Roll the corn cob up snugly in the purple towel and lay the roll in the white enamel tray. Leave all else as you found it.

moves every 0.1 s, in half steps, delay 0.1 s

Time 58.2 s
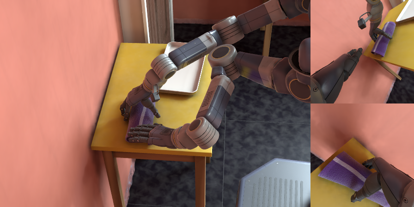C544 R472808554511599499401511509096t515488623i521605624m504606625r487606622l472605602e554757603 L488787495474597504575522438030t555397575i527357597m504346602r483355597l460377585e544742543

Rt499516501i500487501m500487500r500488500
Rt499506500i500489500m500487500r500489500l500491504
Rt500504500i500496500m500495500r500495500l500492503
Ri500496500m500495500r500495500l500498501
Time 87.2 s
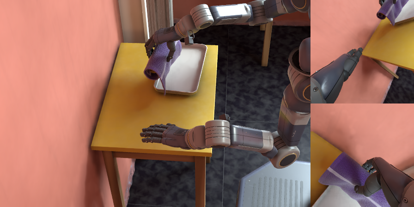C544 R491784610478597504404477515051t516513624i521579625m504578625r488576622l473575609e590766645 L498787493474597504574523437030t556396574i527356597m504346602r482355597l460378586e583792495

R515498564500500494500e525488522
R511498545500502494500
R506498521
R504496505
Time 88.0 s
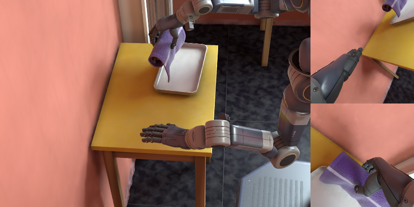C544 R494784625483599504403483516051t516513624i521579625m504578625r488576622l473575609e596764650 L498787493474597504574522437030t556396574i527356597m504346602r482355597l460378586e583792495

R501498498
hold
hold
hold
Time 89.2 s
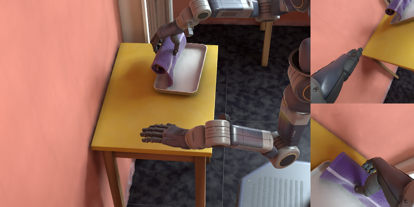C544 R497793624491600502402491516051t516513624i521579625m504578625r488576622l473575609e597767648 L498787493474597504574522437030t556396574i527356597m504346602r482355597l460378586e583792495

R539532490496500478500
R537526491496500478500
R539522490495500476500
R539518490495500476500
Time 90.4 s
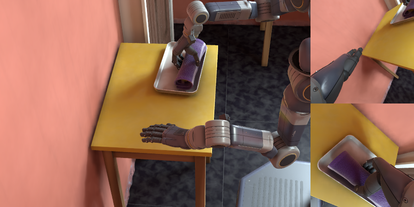C544 R519806619536593491408536514051t516513624i521579625m504578625r488576622l473575609e596766649 L498787493474597504574522437030t556396574i527356597m504346602r482355597l460378586e583792495

hold
Rl500499500
hold
Rt501519497i500490499m501496499r500499499l500502500
Rt500507500i500498500m500501500r500503500l500507500
Rt499499500i500503500m500504500r500506500l500507500
Rt499498500i500503500m500504500r500506500l500505500
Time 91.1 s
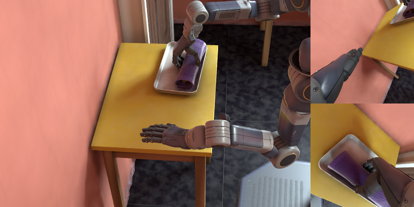C544 R519806618536593491408537514053t516512625i521580625m504580625r488579622l473580609e596766649 L498787493474597504574522437030t556396574i527356597m504346602r482355597l460378586e583792495

Ri500502500m500503500l500504500
Rt500497500i500504500m500504500r500504500l500506500
R496498501t500488500i499513500m500511500r500511500l500509499
R490498503t500485499i499516499m500512500r500512500l500508498
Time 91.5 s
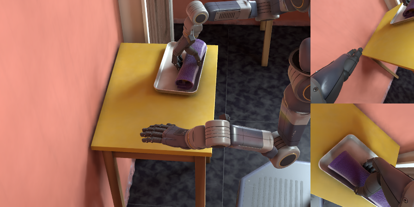C544 R519806618536593491408537515062t515508625i521585626m504585625r488585622l473587609e596766649 L498787493474597504574523437030t556396574i527356597m504346602r482355597l460378586e583792495

R486496502t500489499i500509499l500506498
R486496502t500497500i500501500l500504498
R486496502t500502500
R489496503
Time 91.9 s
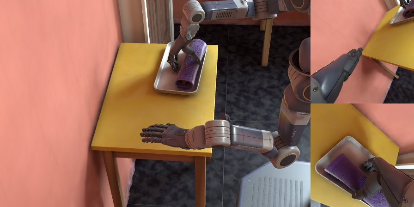C544 R516806619536593491408537514085t515496624i521597625m504595625r487596622l473593608e593764649 L498787493474597504574522437030t556396574i527356597m504346602r482355597l460378586e583792495

R489496503t500502500i500499500
R486494502
R489490503t500502501 L500500500
R490484503
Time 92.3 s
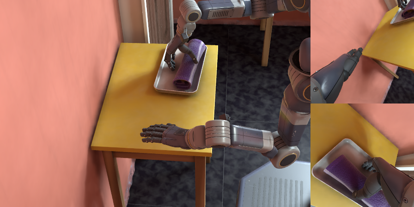C544 R513805620536593491408537514084t515497624i521595625m504595625r487596622l473593608e590763649 L498787493474597504574523437030t556396574i527356597m504346602r482355597l460378586e583792495

R496464501t500503501
R502440499
R509424503502500506500t500501500e496472520
R517420507504500513500t500499499e509476524
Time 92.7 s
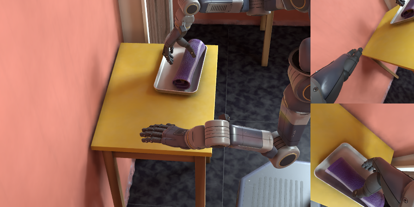C544 R512795620536593491408537514081t515499625i521595625m504595625r487596622l473593608e588760650 L498787494474597504574522437030t556396574i527356597m504346602r482355597l460378586e583792495

R527428515507500523500e536494523
R535440521507500531500t500499500e560510518
R538448524508502533500
R536454523507502531500
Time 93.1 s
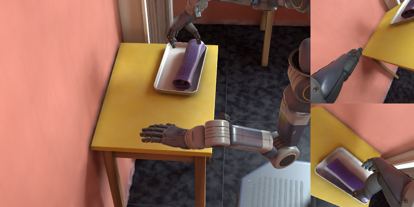C544 R517781624517599496403517516082t515498624i521595625m504595625r487596622l473593608e595758655 L498787493474597504574523437030t556396574i527356597m504346602r482355597l460378586e582792495

R528464517505500524500
R518476511503500516500
R510488505502500508500
hold
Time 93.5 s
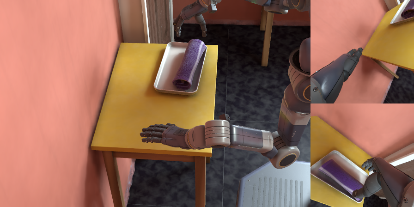C544 R522774628500600500402500517082t515498625i521595625m504595625r487596622l473593608e607762655 L498787494474597504574522437030t556396574i527356597m504346602r482355597l460378586e582792495

R502500499500500500500
hold
hold
hold
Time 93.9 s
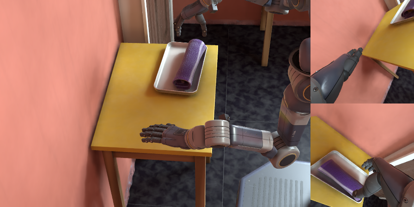C544 R522774628500600500402500517082t515498625i521595625m504595625r487596622l473593608e608762655 L498787494474597504574522437030t556396574i527356597m504346602r482355597l460378586e582792495

hold
hold
hold
hold
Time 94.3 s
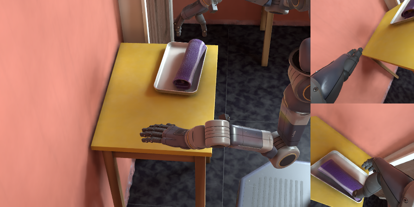C544 R522774628500600500402500517082t515498625i521595625m504595625r487596622l473593608e608762655 L498787494474597504574522437030t556396574i527356597m504346602r482355597l460378586e582792495

hold
hold
hold
hold
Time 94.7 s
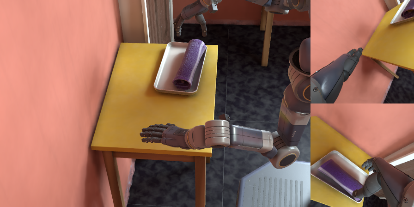C544 R522774628500600500402500517082t515498625i521595625m504595625r487596622l473593608e608762655 L498787494474597504574522437030t556396574i527356597m504346602r482355597l460378586e582792495

done
